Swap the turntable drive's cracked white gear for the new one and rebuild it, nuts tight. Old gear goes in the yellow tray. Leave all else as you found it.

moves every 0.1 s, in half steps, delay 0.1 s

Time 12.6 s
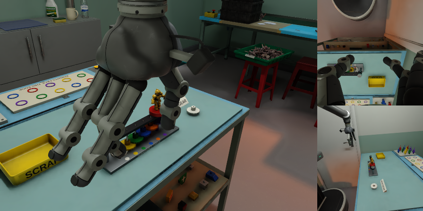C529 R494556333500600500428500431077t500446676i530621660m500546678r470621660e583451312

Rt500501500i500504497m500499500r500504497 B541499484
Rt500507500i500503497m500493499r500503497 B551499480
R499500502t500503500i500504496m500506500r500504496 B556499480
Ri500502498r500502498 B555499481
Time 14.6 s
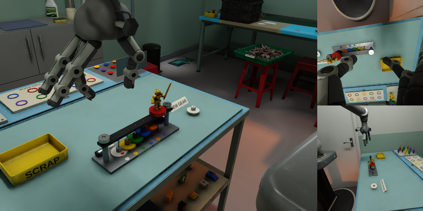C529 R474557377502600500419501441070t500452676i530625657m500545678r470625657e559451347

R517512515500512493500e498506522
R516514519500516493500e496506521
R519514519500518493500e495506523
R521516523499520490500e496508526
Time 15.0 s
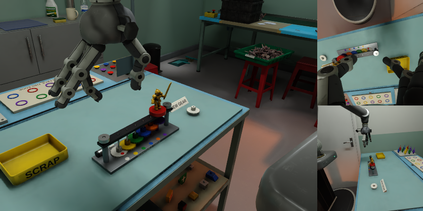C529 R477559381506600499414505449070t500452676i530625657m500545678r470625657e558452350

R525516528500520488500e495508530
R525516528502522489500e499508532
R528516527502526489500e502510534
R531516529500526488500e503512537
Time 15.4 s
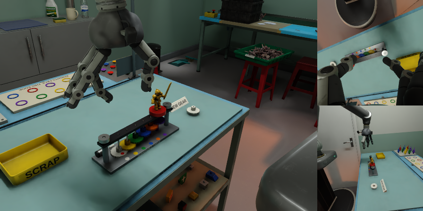C529 R482563386514599498408512463070t500452676i530625657m500545678r470625657e558454357

R531514533502528489500e506512539
R533512535502530489500e510512541
R535512534502530489500e511514542
R534510536504530490500e516516543
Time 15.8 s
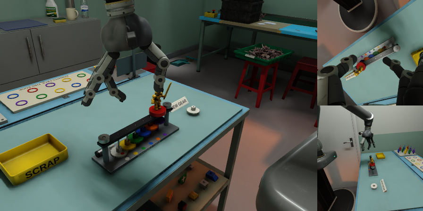C529 R489566393521598495403520484070t500452676i530625657m500545678r470625657e559457365

R534508536504530490500e519516545
R534506533503530492500e523518547
R529506530504528493500e524520548
R520504524506526494500e526522549
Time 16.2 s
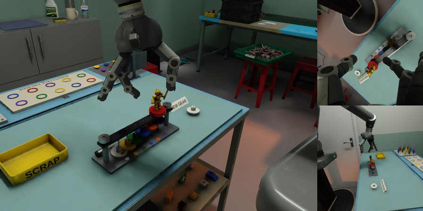C529 R497568400526596492404527507070t500452676i530625657m500545678r470625657e563460375

R510502518505522496500e528526553
R503498514504518500500e531528552
R499494513505516503500e533528549
R498488515506516506500e535528546
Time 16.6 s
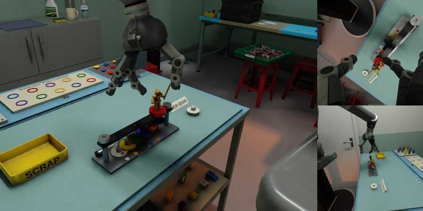C529 R500568405527596491407528525070t500452676i530625657m500545678r470625657e570466386

R497484517506518506500e537528542
R496480521506518509500e539528539
R498476522506518509500e542528535
R500472523508520510500e542526531
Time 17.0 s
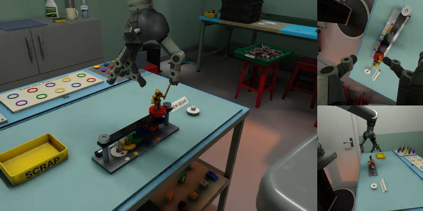C529 R499565409521598493410522539070t500452676i530625657m500545678r470625657e578472395

R501470524507520511500e541524525
R503470525505518510500e540524523
R505470526505518510500e538522519
R504470524505516510500e535520515
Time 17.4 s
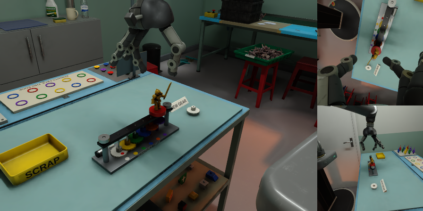C529 R499558414512599495416512553070t500452676i530625657m500545678r470625657e588477401

R506472520505514510500e530516512
R506476520505514508500e527514510
R506478518503512507500e521512508
R505482515501508506500e517510506
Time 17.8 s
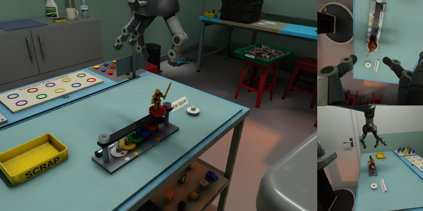C529 R500552419503600498422504563070t500452676i530625657m500545678r470625657e595481404

R504486509502506504500e513508506
R503492507503504502500
R501498503502502501500
R500500500
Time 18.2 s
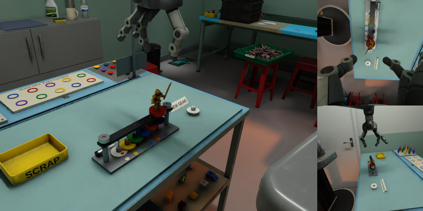C529 R501549422500600500426500567070t500452676i530625657m500545678r470625657e598483405

hold
hold
R498508499
R497522501502500501500
R499550502
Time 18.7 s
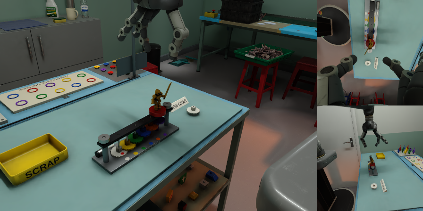C529 R501549422500600500426500567070t500452676i530625657m500545678r470625657e598483405

R500574500e505538526
R500588500e504546531
R500592500e503546530
R500588500e502544527
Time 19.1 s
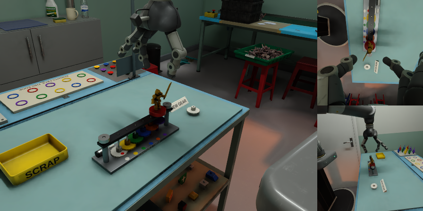C529 R500564422500600501426499567070t500452676i530625657m500545678r470625657e599490410

R500584500e500540523
R500568500e500534519
R501550498
R500530500
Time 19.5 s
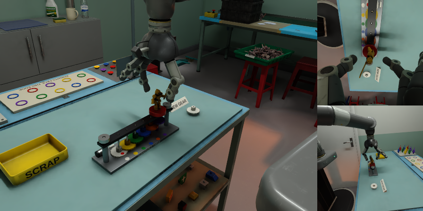C529 R500582422500600501426499567070t500452676i530625657m500545678r470625657e598498415

R500514500
hold
hold
hold
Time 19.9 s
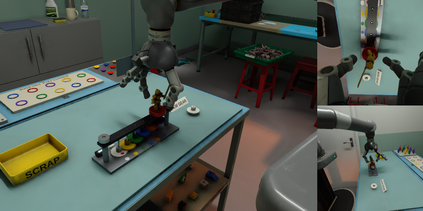C529 R500587422500600501426499567070t500452676i530625657m500545678r470625657e598500416

R500500500
R500502500
R500510500500502500500
R500518500
R500528500500502500500
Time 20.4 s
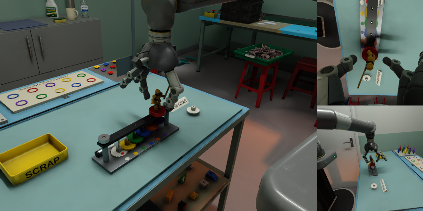C529 R500588422499600501426499568070t500452676i530625657m500545678r470625657e598501417

R500534500500502500500
R500528500
R500514500t500504500m500496500
R500504500500498500500t500512500m500488500
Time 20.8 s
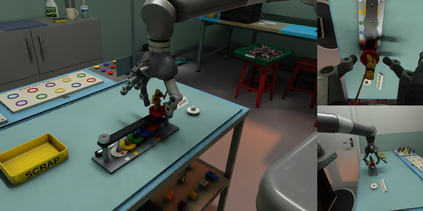C529 R500594422500600501427499568070t500452676i530625657m500545678r470625657e597504418

R500502500500496500500t500512500
R500500500t500512500m500488500
Rt500512500m500489500e505508503
Rt500501499i500499501m500496499r500499501
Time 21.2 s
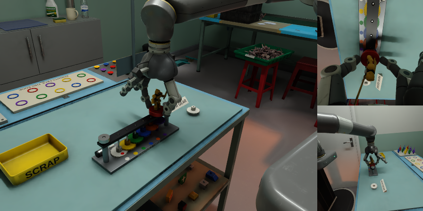C529 R500594422500600501426499567050t500463676i530625657m500536678r470625657e597504418

Rt500503499i500493506m500492498r500493506
R500500500m500491497
R500494500t500507499i500492506m500490498r500492506
R500484500i500492506r500492506
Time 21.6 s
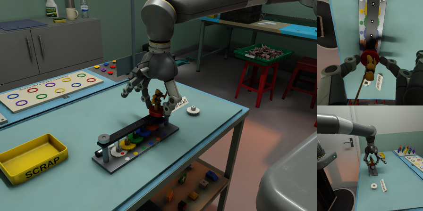C529 R500594422500600501426499567049t500462676i530619662m500535678r470619662e598505419

R500472500i500492506r500492506
R501468503i500492505r500492505
R500478514i500492505m500491498r500492505
R500490533i500492505r500492505
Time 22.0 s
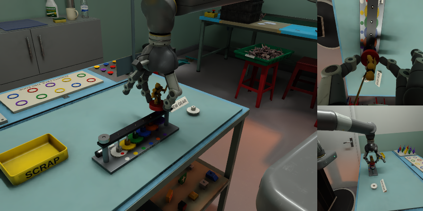C529 R500589423499600501426499567049t500463676i530609669m500535678r470609669e598502417

R499498566i500492504r500492504
R499500596e492516509
R500502613e485522512
R499502622e475520510
